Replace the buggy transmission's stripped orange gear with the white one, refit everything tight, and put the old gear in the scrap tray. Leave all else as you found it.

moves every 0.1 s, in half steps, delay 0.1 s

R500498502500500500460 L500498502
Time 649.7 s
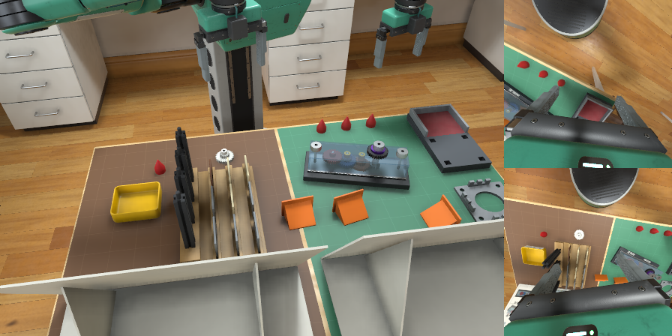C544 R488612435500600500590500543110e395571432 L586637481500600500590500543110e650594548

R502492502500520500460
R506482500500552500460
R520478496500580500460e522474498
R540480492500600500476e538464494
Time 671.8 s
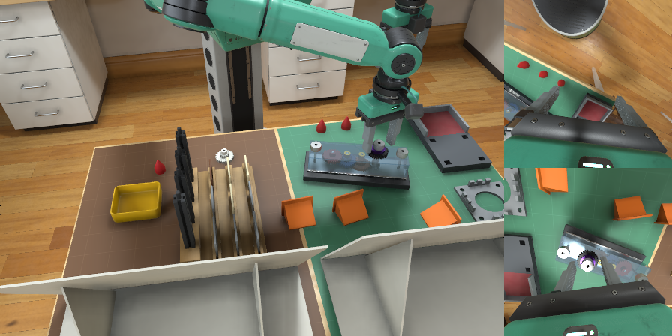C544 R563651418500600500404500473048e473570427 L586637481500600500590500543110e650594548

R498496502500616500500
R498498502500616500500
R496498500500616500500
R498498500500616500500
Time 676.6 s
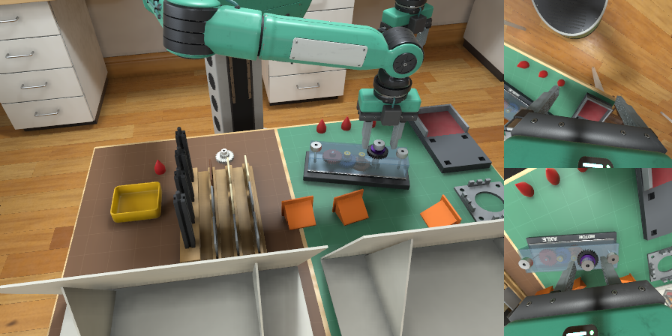C544 R563651418500600500599500485048e471581424 L586636481500600500590500543110e650594548

R498498502500608498500
R498498500500608498500
R498498500500608498500
R498498502500608500500
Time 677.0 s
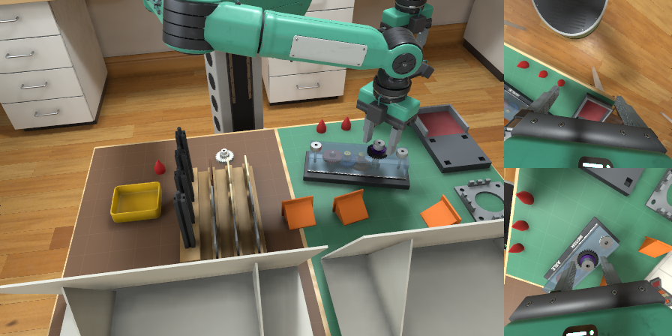C544 R563651418500600500560500420048e471579424 L586637481500600500590500543110e650594548

R498498502500608500500e508484506
R498498500500608500500
R498496500498608500500
R496498502500608500500
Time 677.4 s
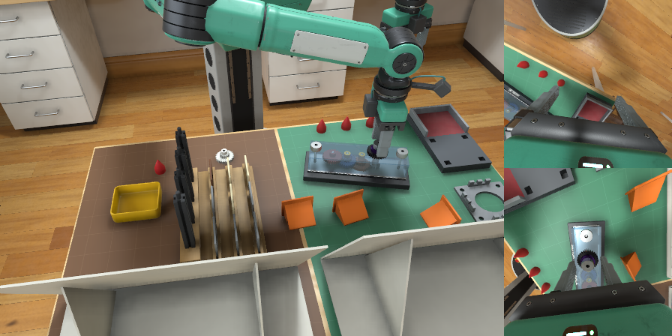C544 R563651418500600500486500401048e472576425 L586637481500600500590500543110e650594548

R498498502500608498500
R498498500500608498500
R496498502500608500500e510482508
R496498500500608500500
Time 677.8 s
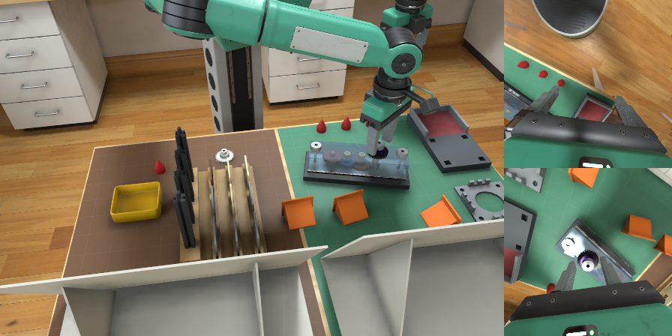C544 R563651418501600500421500439048e472573426 L586637481500600500590500543110e650594548

R498498502500608500500
R498498500500608500500
R498498500500608500500
R498498500500600500460e514480512
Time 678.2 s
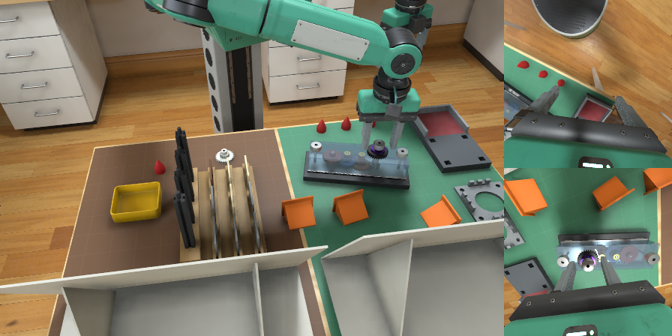C544 R563651418500600500401500512048e474569428 L586637481500600500590500543110e650594548

R498498502498560500460
R498498502500508500460
R496496502500450500475
R498496502500408500500
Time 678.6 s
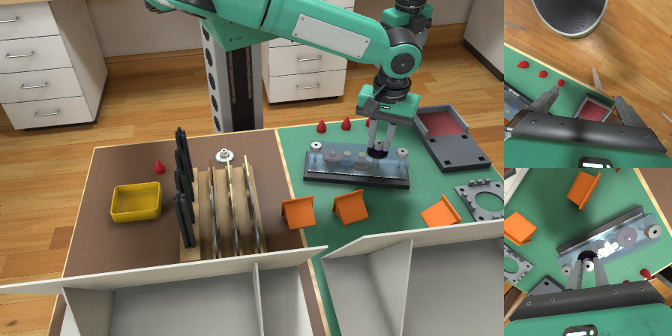C544 R563651418500600500408500540021e475566429 L586637481500600500590500543110e650594548

R498496502500386500500
R498496502500382500500
R498496502500382500500
R498496502500384500500
